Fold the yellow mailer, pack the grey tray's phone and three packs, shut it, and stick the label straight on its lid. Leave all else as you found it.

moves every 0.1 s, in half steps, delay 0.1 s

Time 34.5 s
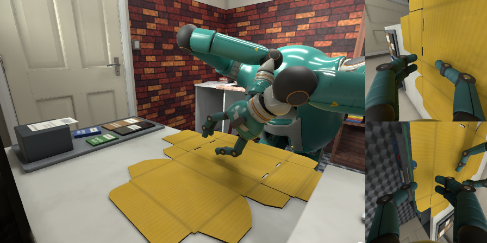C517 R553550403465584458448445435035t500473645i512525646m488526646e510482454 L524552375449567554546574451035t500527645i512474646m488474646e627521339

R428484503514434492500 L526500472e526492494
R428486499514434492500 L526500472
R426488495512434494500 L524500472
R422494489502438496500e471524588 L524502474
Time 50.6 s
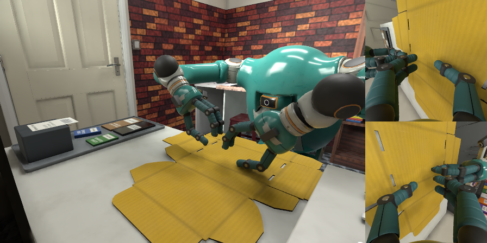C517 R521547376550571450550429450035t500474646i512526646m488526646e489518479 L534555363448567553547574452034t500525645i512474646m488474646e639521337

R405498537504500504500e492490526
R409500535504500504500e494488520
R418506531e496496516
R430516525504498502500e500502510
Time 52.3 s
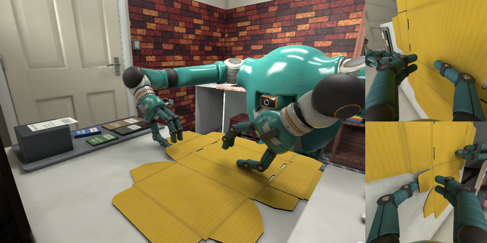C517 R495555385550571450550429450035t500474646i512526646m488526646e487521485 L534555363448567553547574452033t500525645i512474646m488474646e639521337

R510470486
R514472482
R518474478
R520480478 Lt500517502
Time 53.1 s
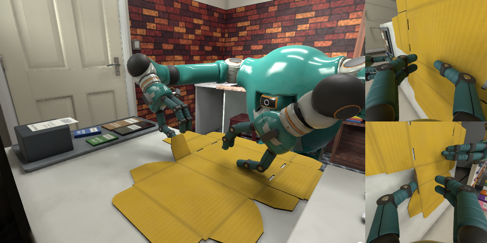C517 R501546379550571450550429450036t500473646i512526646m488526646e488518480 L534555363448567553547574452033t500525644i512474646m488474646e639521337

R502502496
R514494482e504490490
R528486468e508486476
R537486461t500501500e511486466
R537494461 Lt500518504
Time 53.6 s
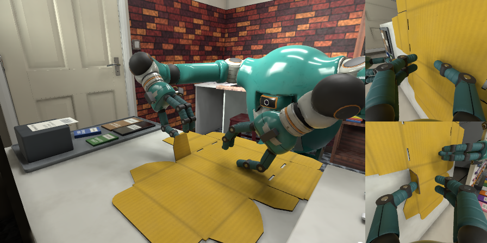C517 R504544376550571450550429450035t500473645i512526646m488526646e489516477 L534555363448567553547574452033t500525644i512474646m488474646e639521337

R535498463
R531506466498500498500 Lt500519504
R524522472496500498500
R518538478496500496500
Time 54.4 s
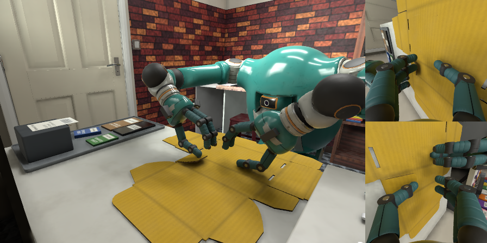C517 R515551364552568448548426452033t500475645i512526646m488526646e493522469 L534555363448567553547574452033t500525645i512474646m488474646e639522337

R521474550504500504500e479474548 Lt500519503
R521476556506500506500t500498500e481470546
R521478572508500506500e479470562 L500512500
R521482588510504506500t500499500e479470574 L502500500
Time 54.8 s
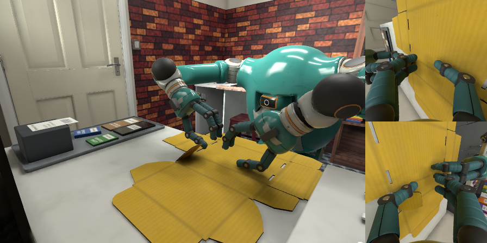C517 R520548375550571450550429450034t500474646i512526646m488526646e489518478 L534555363448567553547574452033t500525645i512474646m488474646e639521337

R527486580514520508500e485456568 L504492500
R535488561520538508500 L504486502500498500500
R541494545524548508500 L494490508t500511500
R543496537524554510500 L482496518t500506500
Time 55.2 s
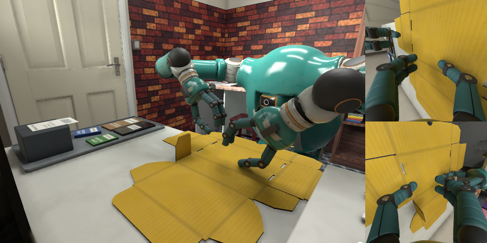C517 R526545391538578451546438436035t500473646i512526646m488526646e486509492 L535552364448567553547574452044t500535647i512474646m488474646e639520337

R544498531524558510500 L476498526t500500499
R546498527524560508500 L474500528t500496499
R548502521522560506500 L474500526t500493499
R550504517516560506500e529456432 L476498524t500490499
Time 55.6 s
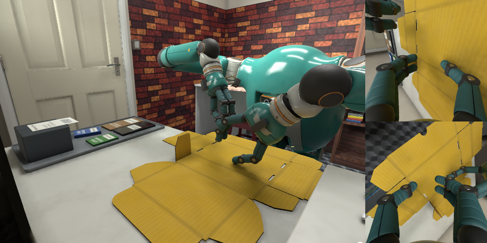C517 R535544398512589455518454413035t500473646i512526646m488526646e488498488 L530551368448567552547574452047t500538647i512474646m488474646e635520338

R552508513502564506500 L476500524t500491499
R552512511490566508500 L478502524
R554514505484566508500 L486500516t500497500
R556516499482566506500 L496502504
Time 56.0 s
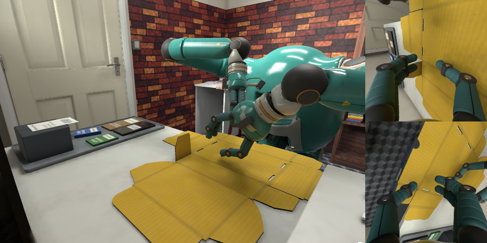C517 R546547402484589458474455415035t500473646i512526646m488526646e497490468 L525551374448567553547574452036t500528645i512474646m488474646e629521339

R558518495480566506500
R552518495482562506500e584492399
R532512496488538504500
R510504500496514502500
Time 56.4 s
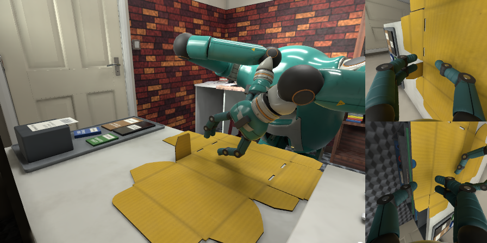C517 R556550401463583458445444438035t500473646i512526646m488526646e509488451 L524551374448567552547574452035t500527646i512474646m488474646e629521339

hold
hold
hold
hold
R502500500
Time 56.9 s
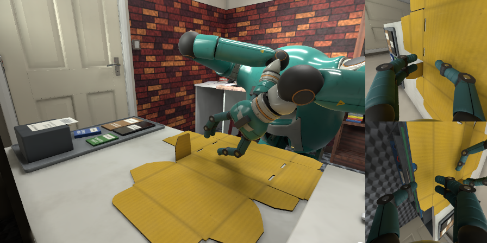C517 R557550401459582459442442442035t500473646i512526646m488526646e512488449 L525551374448567552547574452035t500527646i512474646m488474646e629521339

hold
hold
R500500502
hold
R500500500
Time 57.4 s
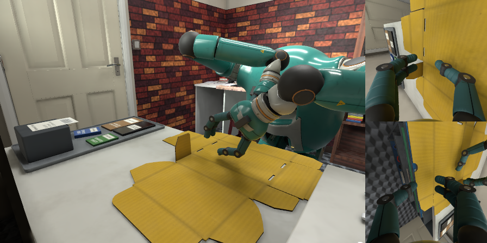C517 R557550401459582459442443442035t500473646i512526646m488526646e512488449 L524551374448567552547574452035t500527646i512474646m488474646e629521339

R500512500 L500506500
R500536500 L500520500e500502500
R500552500 L498530500
R500556500 L498532498
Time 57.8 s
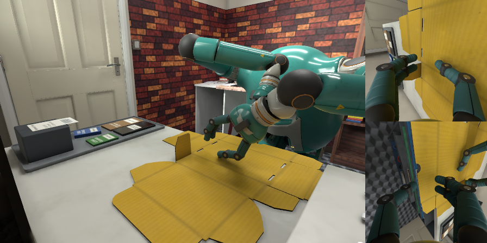C517 R557555401459582459442443442035t500473646i512526646m488526646e512490448 L524554374448567553547574452035t500526646i512474646m488474646e629522339

R494544494 L500530500
R484520484 Lt500506502
R476504478 Lt500510503
R472498476 Lt500513504
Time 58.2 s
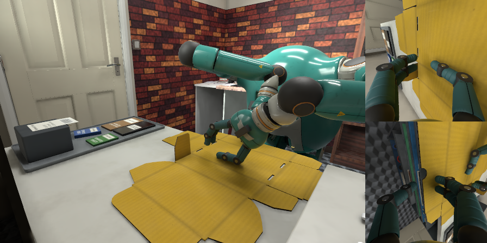C517 R556562399459582459442442442035t500473646i512526646m488526646e511496446 L525556374447567552547574452026t500518643i512474646m488474646e630523339

R478484480502500498500 Lt500515504
R490462490504500494500e494474516 Lt500517504
R494446494504500496500e498462516 Lt500519504
R488442488502500498500t500503499e496464518 Lt500520505
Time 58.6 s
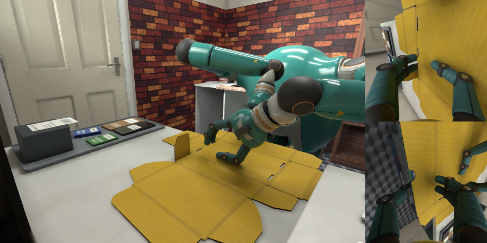C517 R552557396461583461441445441038t500471646i512526646m488526646e509494449 L524556374447567552547574452027t500518643i512474646m488474646e630523339

R478448480498500502500e496468518 Lt500521505
R470452472494500506500e496474516 Lt500523505
R463466463488500512500t500507498 Lt500525505
R457478457484500516500t500508498 Lt500526505
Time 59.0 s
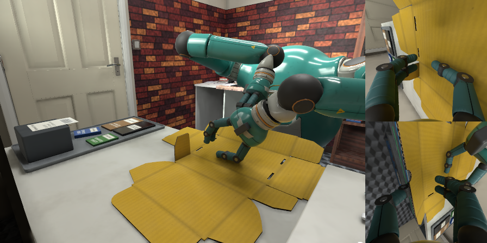C517 R547546391458580458443441443041t500467646i512526646m488526646e508487453 L524555374447567552547574452028t500520643i512474646m488474646e629522339

R457496459482500518500t500511498 Lt500526504
R461516463482502518500t500511498 Lt500527504
R470532472486502514500t500512498 Lt500527503
R480540480490500510500t500511498 L502526500t500527503
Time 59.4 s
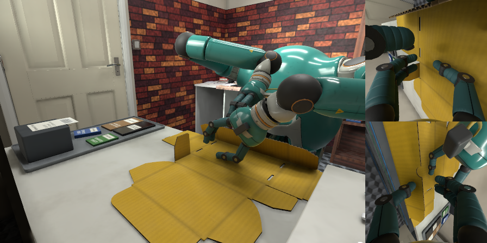C517 R541547385450571450450429450037t500471645i512526646m488526646e508488453 L524555374447567552546574452031t500523644i512474646m488474646e629523339

R486534488494500506500e504516490 Lt500528503
R490524492
Rt500500501
R486514490498500502500t500498502
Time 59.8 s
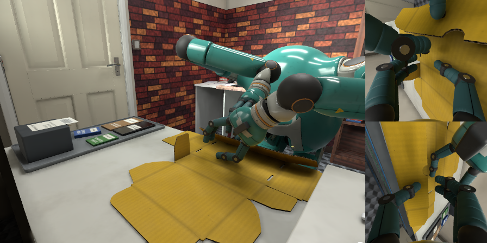C517 R540550384448568448452427452027t500481642i512526646m488526646e508491451 L524555374446566552546575452033t500525645i512474646m488474646e629523339

Rt500496503
Rt500494504
Rt500493504
Rt500492504
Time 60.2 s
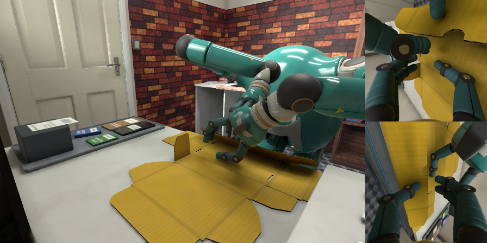C517 R540550384448568447452426452028t500480643i512526646m488526646e508491451 L524555374446566552546575452033t500525645i512474646m488474646e629523339

Rt500491504
Rt500489504
Rt500488504
Rt500488504
Rt500487504
Rt500486504
Rt500485504
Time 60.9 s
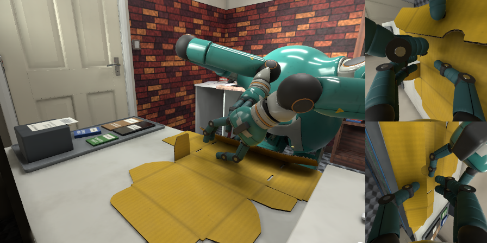C517 R540550383448567447453426452031t500478644i512526646m488526646e508490451 L524555374446566552546575452033t500525645i512474646m488474646e629523339

Rt500485504
Rt500484504
Rt500483504
Lt500527502
Rt500482503
Rt500482503
Rt500481503 Lt500526502
hold
Rt500481503
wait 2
Lt500525502
hold
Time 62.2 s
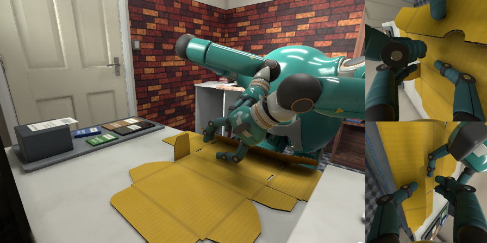C517 R540549383448567447453426453034t500475644i512526646m488526646e508490451 L524555374446566552546575452033t500525644i512474646m488474646e629523339

hold
Rt500482504 Lt500525503
hold
hold
hold
hold
hold
hold
Rt500483503
Lt500524503
hold
hold
hold
Rt500483504
hold
hold
Lt500524504
hold
hold
hold
Lt500524503
hold
hold
hold
hold
Rt500483503
hold
hold
Lt500524502
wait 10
R494512496502502498500t500484504
R500490502506502496500
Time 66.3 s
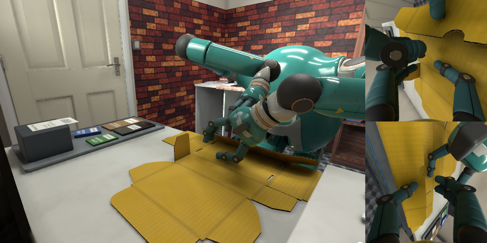C517 R540549383448567447453426452033t500475645i512526646m488526646e508490451 L524555374446566552546575452033t500524644i512474646m488474646e629523339

R510478512510500492500t500485503
R522476522514500486500t500492501
R532488530516500482500t500499500
R533504535516500482500t500508498e502494502
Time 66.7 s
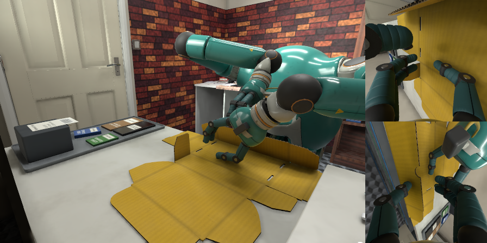C517 R542545386452574453448433448048t500460648i512526646m488526646e508487453 L524555374446567552546575452032t500524644i512474646m488474646e629523339

R524514526518498476500t500512498e490506510 L506516498t500525503
R506510512523496464500t500511498e472516528 L506494496
R492506502525494456500 L520468482
R488502500525494452500 L547442461
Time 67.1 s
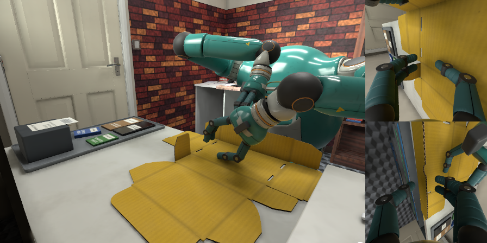C517 R548546392468588463438452439038t500470646i512526646m488526646e505488456 L524553374447567552547574452038t500530646i512474646m488474646e629522339

R488504500525494452500 L573428449500500498500t500508500e566460491
R488508500523496452500 L589432453t500487499e580456493
R486514498523500450500 L599442459t500481498e590460497
R486522496525500450500 L606450468500500498500t500483498e600462506
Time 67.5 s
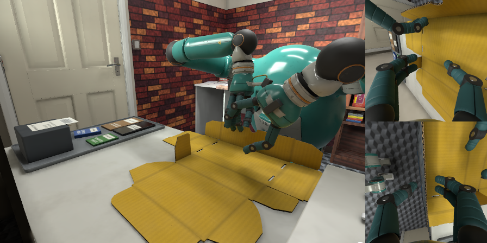C517 R546547392503598480429487430036t500473646i512526646m488526646e498496463 L538540365448568552548574452052t500544647i512474646m488474646e642514337

R484522496525500452500 L610464484t500491499e606458516
R484524496525502452500 L616488510
R488522498521502462500 L618512530500502498500
L615520540
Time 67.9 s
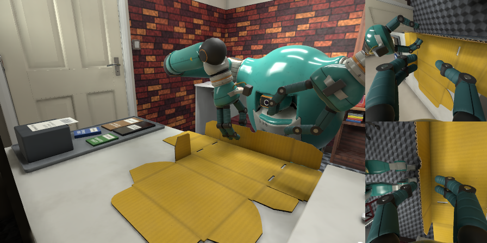C517 R543551392538592497431526432036t500473646i512526646m488526646e496507463 L562533362448568551548573452036t500527645i512474646m488474646e666505340

R500502500 L587518535
L544508519
R498502500500500500500
L498502498
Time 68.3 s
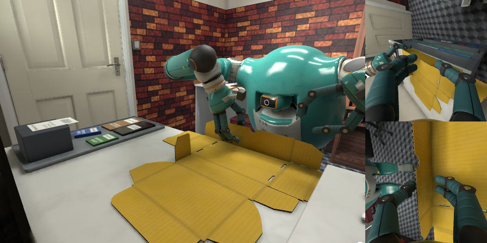C517 R543552392545589501434534433036t500473646i512526646m488526646e496510463 L580536368448568551548573452035t500527645i512474646m488474646e684494350

hold
hold
R498510496 L496540488
R494520492 L492576478500502500500
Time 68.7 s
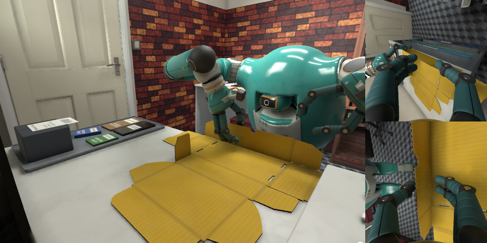C517 R543552392545589501434534433036t500473646i512526646m488526646e496510463 L580536368448568552548573452035t500527645i512474646m488474646e683495349

R494526488500502500500 L494560484
R494522490 L496520492
R498514496 L488502482
Rm500505502 L477502466
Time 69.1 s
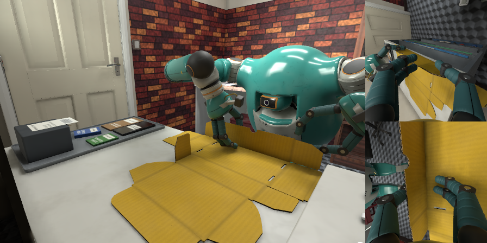C517 R542556390545589500433534434034t500473646i512526646m488522645e496512462 L578547365449568552548573451035t500527645i512474646m488474646e681499347

R500510500502500500500m500506503 L465500463
Rm500507503 L456498469
Rm500509504 L452496481e454524479
Rm500510504 L448496491
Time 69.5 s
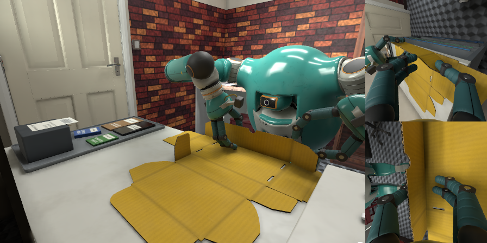C517 R541556389545590500433534434033t500473646i512526646m488520644e497512461 L572547358449568552548573451036t500527646i512474646m488474646e674505343

Rm500511504 L448496505t500499500
Rm500512504 L450498517t500498500
Rm500513504 L456498527
Rm500514504 L463500535
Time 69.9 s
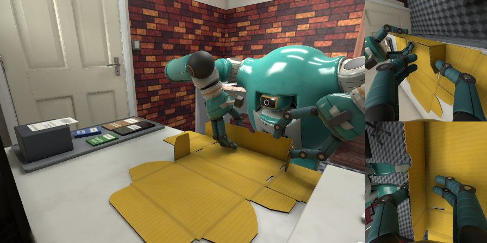C517 R541556389544590500433534434033t500473646i512526646m488521645e497512461 L561546359449568552548573451036t500528646i512474646m488474646e664510339

Rm500515504 L475502544
Rm500516504 L485504548
Rm500517505 L497504550
Rm500517505 L505500544t500499499
